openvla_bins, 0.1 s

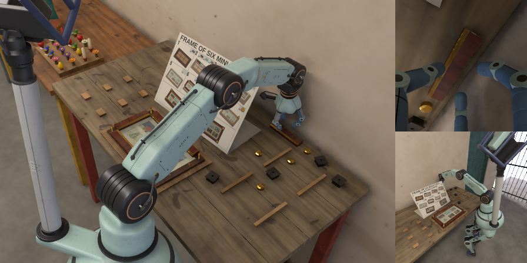R 332 -35 1525, 9 65 75, 78 -52 35, 48, tips 0 -32 147, 28 16 147, -27 16 146. Base. Camera 1075, 1 -72 -69

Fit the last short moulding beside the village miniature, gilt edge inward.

131 134 131 128 127 127 86 128 128 128 128 128 128 128 128 128 128 128 128
